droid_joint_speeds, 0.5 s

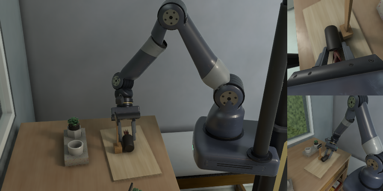R joints 2 44 99 42 60 42, 430 117 892, -19 59 -79, 95 30 -1, 41. Torso joints 513. Camera 221 1263 1682, 11 -88 -46, -99 -14 2

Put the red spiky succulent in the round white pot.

[0.00, -0.10, 0.02, -0.03, 0.06, 0.06, 0.65, 0.000]
